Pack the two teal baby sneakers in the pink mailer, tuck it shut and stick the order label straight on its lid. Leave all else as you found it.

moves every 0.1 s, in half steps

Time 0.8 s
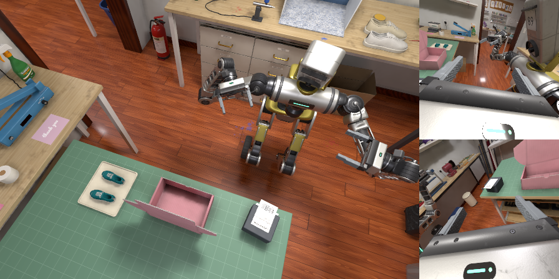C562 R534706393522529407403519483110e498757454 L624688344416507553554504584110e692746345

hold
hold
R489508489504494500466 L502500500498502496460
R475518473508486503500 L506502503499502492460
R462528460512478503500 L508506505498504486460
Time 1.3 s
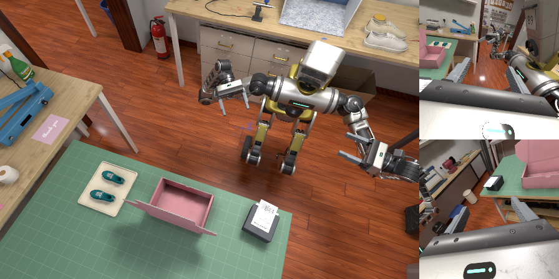C562 R531707390527532409404519478078e499758454 L625688344416510554554503584070e692745344

R455534451516472504500 L509508507496506481474
R449534448515470506500 L511508507496508479500
R449532450513470507500 L513508507496508477500
R451526453511468509500 L515508508496508477500
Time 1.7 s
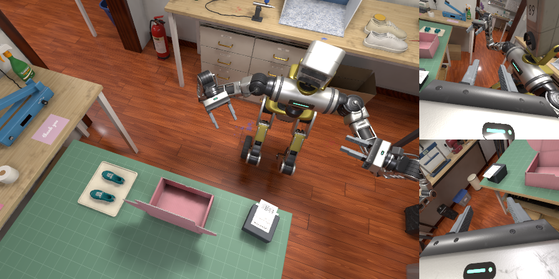C562 R521715379545543422411519459076e497755454 L627690346422524558559496581044e692739343

R453520455509468509500 L515508508494508477500
R456512461507470511500 L513508505494506479500
R457506467505472511500e479432486 L513508505496506479500e506470497
R461500472503472510500e483442472 L513506507496508479500e510466501
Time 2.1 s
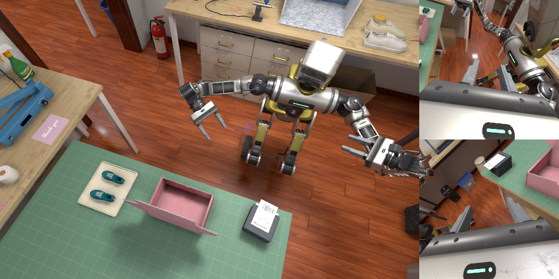C562 R511718370559551437422516440076e492742453 L630691347430538561562489578044e693732342

R464496476501474512500e489464449 L513506505496506479500e512466503
R468490480499474512500e498484425 L513506505496506479500e516466502
R472482481497472514500e501480418 L513506507496508479500e514464501
R475474485492470515500e502466428 L513508505496508479500e512464503
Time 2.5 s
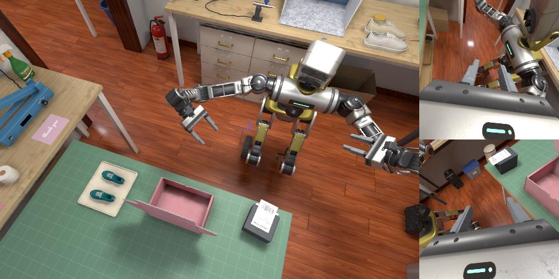C562 R503716366566557450435509424076e491735438 L633693349441550563564481575044e696724342

R479464492490470515500e504454444 L515506506496506481500e512468505
R482464496491474513500e502446466 L513504505496506483500e504476502
R488472497493482509500e501450488 L508504505497504488500e508476505
R492484499495488506500e500464502 L504504502499502492500e510480505
